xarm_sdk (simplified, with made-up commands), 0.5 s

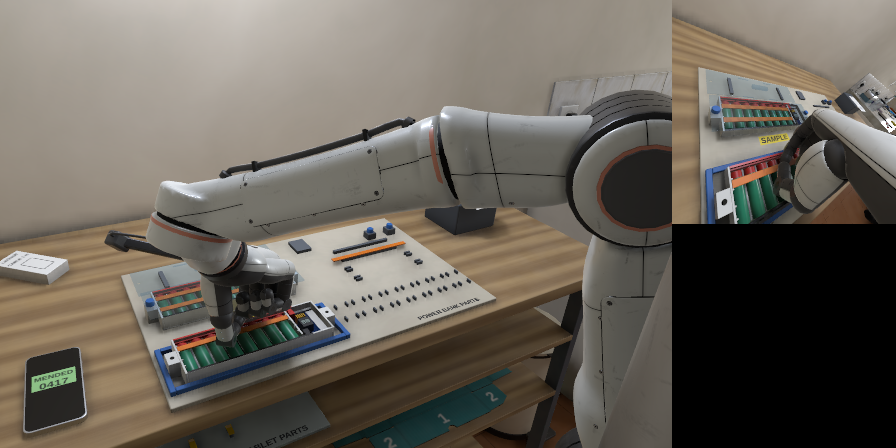R 439 353 848, 1 0 -100, 87 -49 0, 0, tips 24 57 154, 27 74 155, 9 62 97, -14 58 86, -30 57 78. Base. Camera -213 385 1360, 86 -23 -45, -24 -97 4
arm.set_servo_cartesian([438.6, 352.5, 848.4, 179.8, -0.4, 60.4])
arm.set_gripper_position(0)
arm.move_thumb(24.3, 57.1, 153.7)
arm.move_index(27.0, 74.3, 155.3)
arm.move_middle(9.0, 61.7, 97.2)
arm.move_ring(-14.1, 58.4, 86.2)
arm.move_little(-30.4, 56.9, 78.1)
base.move(0.0, 0.0, 0.0)

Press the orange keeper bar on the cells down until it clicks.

arm.set_servo_cartesian([436.3, 352.3, 828.3, 179.9, -0.1, 60.5])
arm.set_gripper_position(3)
arm.move_thumb(27.6, 77.5, 142.6)
arm.move_index(30.5, 55.6, 144.2)
arm.move_middle(8.9, 62.2, 91.8)
arm.move_ring(-14.0, 59.8, 81.2)
arm.move_little(-30.2, 58.6, 73.9)
base.move(-0.1, -0.1, 0.0)
